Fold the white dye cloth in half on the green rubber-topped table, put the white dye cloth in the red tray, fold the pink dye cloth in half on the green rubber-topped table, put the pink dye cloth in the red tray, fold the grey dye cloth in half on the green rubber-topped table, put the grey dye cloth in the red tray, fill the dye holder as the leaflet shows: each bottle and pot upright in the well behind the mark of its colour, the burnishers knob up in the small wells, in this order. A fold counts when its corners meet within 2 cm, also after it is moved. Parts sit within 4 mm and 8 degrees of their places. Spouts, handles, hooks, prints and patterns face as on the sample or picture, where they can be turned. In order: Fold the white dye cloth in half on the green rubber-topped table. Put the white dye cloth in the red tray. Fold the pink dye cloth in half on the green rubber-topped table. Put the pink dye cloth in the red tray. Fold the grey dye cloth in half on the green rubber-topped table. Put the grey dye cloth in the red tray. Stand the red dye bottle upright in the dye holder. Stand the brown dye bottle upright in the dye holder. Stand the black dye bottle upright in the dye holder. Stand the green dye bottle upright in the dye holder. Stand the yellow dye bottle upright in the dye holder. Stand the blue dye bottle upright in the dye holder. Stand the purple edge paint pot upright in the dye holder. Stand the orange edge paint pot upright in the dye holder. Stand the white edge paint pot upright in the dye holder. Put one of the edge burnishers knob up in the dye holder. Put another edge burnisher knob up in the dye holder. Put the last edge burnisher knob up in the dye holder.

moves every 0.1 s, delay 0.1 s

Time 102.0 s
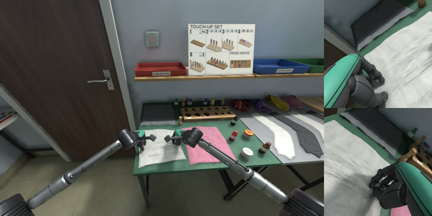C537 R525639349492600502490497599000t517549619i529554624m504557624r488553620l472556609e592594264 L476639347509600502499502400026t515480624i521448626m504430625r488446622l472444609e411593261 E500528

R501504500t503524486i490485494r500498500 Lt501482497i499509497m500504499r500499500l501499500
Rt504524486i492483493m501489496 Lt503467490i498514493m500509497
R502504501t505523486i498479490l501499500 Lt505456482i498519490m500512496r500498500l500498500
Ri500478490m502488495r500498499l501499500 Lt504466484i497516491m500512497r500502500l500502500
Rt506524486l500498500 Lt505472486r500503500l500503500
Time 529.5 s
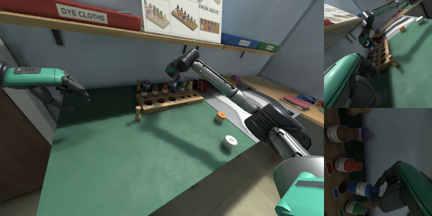C538 R532559400547571553426500567005t515532624i516561625m507545563r490543556l478541551e590542305 L446558319536590523424543451021t515478624i515429625m506456575r490460566l478461559e404570229 E472520

R502501495
R501500497500502500500
hold
hold
hold
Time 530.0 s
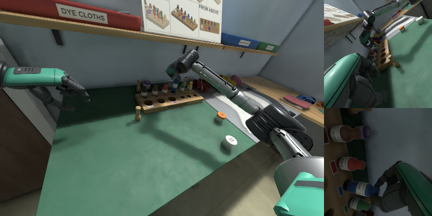C538 R533559398549571551428500569005t515532624i516561625m507545563r490543556l478541551e590542305 L446558319536590523424543451021t515478624i515429625m506456575r490460566l478461559e404570229 E472520

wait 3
R500500499
R500501499
R500502500e502497499
R500502500
R500503499
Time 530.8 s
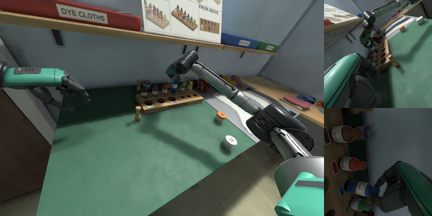C538 R533560398549571551428500569005t515532624i516561625m507545563r490543556l478541551e590542305 L446558319536590523424543451021t515478624i515429625m506456575r490460566l478461559e404570229 E472520

R500505499
R500505500
R500504500
R500504499
R500504499
